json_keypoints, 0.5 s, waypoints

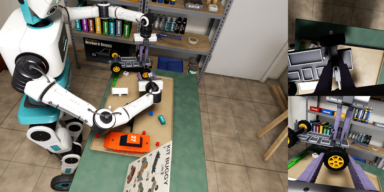R 556 52 142, 1 96 -28, 100 1 5, 66. L 556 178 159, -1 1 -100, 100 0 -1, 17. Base. Camera 334 -836 901, 17 67 -72, 98 -15 9
{"right": {"points": [554.9, -63.3, 175.7, 512.9, 51.5, 139.6, 598.8, 52.1, 143.9]}, "left": {"points": [556.8, 177.3, 278.6, 574.6, 178.0, 158.5, 537.3, 178.0, 158.7]}, "base": [0.0, 0.0, 0.000]}

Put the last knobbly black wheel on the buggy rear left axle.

{"right": {"points": [556.7, -58.6, 174.5, 519.2, 57.6, 143.8, 595.3, 57.2, 143.8]}, "left": {"points": [559.5, 173.9, 274.4, 568.2, 174.3, 154.2, 548.0, 174.3, 154.5]}}
